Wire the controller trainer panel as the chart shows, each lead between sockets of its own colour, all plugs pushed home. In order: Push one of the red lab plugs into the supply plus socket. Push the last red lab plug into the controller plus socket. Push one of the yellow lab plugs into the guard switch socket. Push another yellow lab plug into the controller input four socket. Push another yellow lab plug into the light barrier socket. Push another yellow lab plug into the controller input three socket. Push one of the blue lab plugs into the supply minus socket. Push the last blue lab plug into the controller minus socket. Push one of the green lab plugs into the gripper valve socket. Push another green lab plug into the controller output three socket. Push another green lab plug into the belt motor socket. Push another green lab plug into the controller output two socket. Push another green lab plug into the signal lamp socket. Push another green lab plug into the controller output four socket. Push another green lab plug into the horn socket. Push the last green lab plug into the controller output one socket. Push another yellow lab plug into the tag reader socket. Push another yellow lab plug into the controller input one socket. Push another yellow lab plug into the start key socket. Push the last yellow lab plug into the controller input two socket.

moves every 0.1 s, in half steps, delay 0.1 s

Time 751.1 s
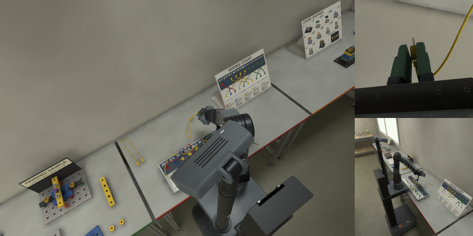C554 R503762440451565558439521424012e536669353

B439500500
B444500500
B453500501
B465500501
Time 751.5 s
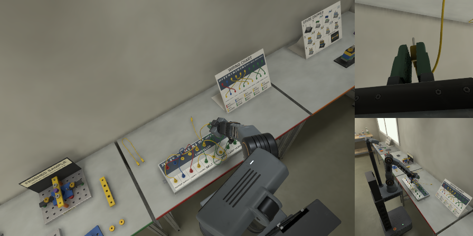C554 R517762419450564558439521424012e549669332

B479500500
hold
hold
hold
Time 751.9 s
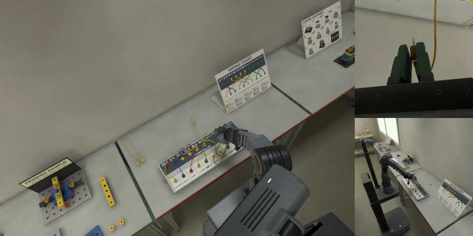C554 R522762410450564558439521424012e555669323

hold
hold
hold
hold
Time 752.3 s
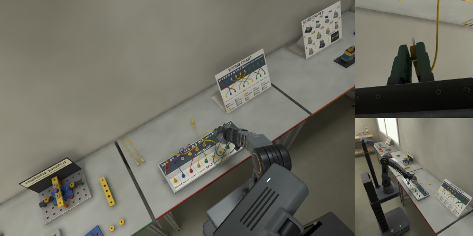C554 R522762411450565558439521424012e555669323

hold
R498520500
R497546496498498500500
R497576486492498500500
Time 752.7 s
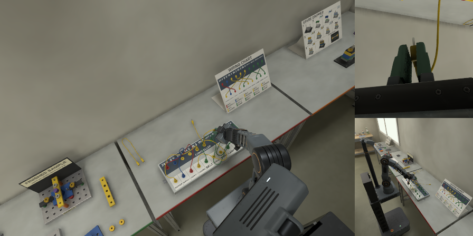C554 R522763411450565558439521424012e555669324

R501590473485500495500
R501578453476498491500
R500554439467496488500
R499540435463496487500
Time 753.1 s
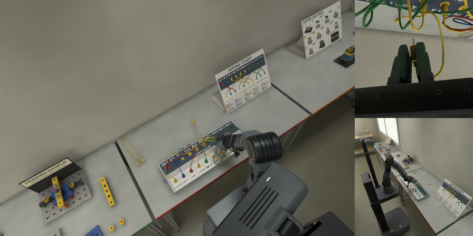C554 R521780406452572550440515421012e552672336

R499542443467498488500
R493560465478498492500
R489572486487498497500
R492562500
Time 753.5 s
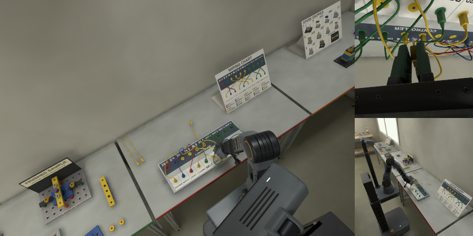C554 R520790394457584532442502418012e550673339

R496538503
R500516500
hold
R500500500
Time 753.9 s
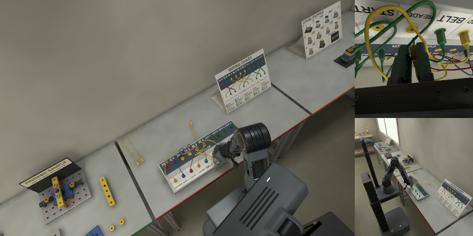C554 R519799394457585530443500418012e548678349

hold
R498500500
R492500502
R486502503502500500500
R485502505
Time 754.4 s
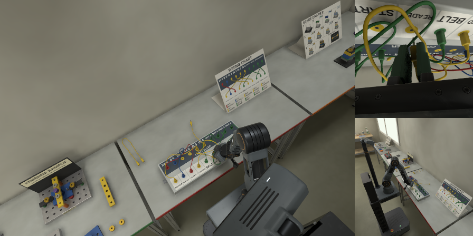C554 R519799394457585530443500418012e547678349

R485504505
R490512502
R498518500
R508512498
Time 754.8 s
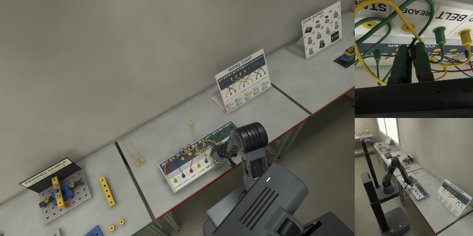C554 R516800395457585531443501418012e545679351

R513502495
R517498494
R515498495
R510500498
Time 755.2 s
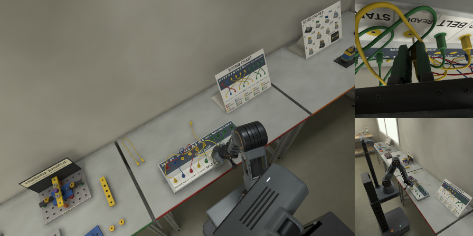C554 R518802395457585531443501418012e546680352

R504502499
R502504500
R500506502
R500510500
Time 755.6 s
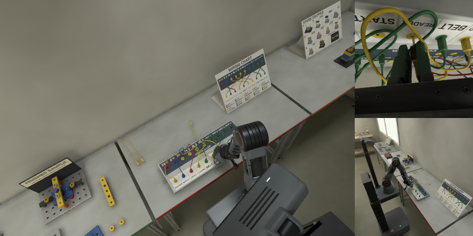C554 R519802394457585531443501418012e547680352

R500512500
R500508500
hold
hold
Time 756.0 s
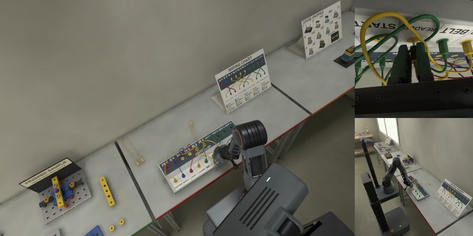C554 R519804394457585531443501418012e546681354

R500510500
R500518500
R500524500
R500522500
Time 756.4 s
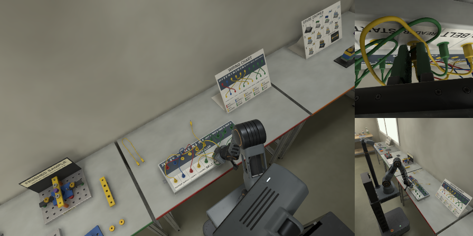C554 R519806394457585531443501418012e546682356

R500518500
hold
hold
R500500502500500500500
hold
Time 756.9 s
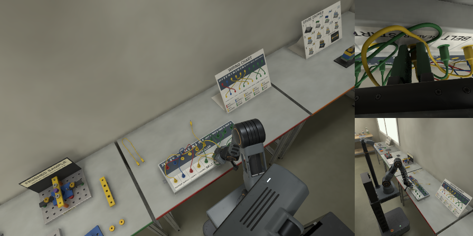C554 R519807395456584532443501418012e546683358

hold
hold
R500500500
hold
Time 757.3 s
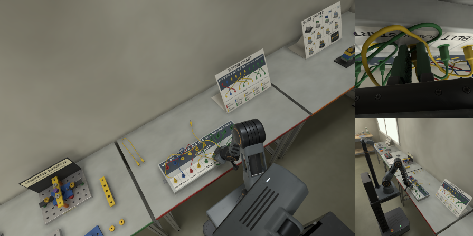C554 R519807395456584531443501418012e546683357

hold
hold
R500500500500500500514
R500500500500500500512
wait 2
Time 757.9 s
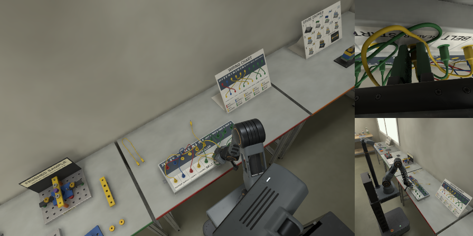C554 R519807395456584532443501418012e546683357

hold
hold
R499496504502500500508
R498476519508502498500
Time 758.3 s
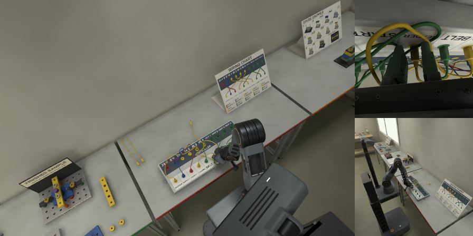C554 R519807395456584532443501418024e546683357

R495450536516502501500
R494416550526502505500
R496390558534502507500
R495372556537500509500
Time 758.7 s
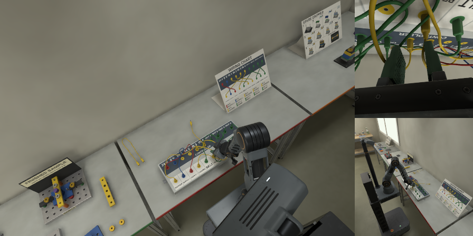C554 R518794402455578544442511420032e548678350

R496370548536500507500
R498368539538500506500
R500366531538500506500
R500362520538498505500
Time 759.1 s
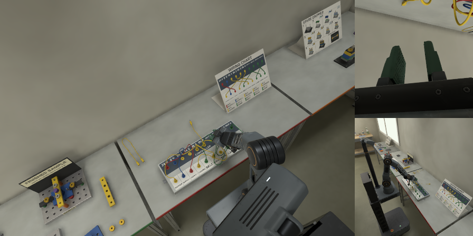C554 R518766412452561563441530425032e552671330

R500362512537496503500
R501362504537494501500
R502364498536494497500
R498372490534490487500
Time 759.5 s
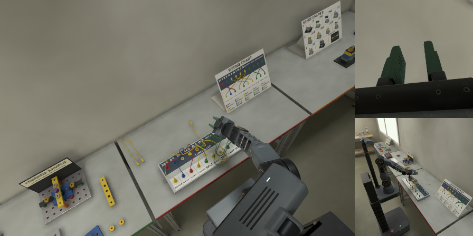C554 R518737413449542575443548434032e557669309

R492396491528484478500
R486460509513480465500
R479520529499480455500
R478556541492480451500
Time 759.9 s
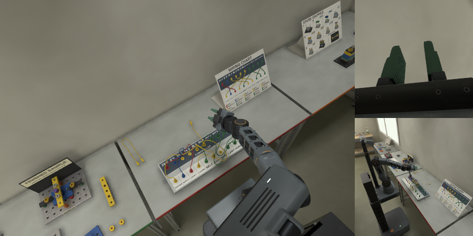C554 R516722413448541575462567436032e560670298

R478562541494480450500
R480564541496478450500
R480564543498478449500
R478564543498476451500
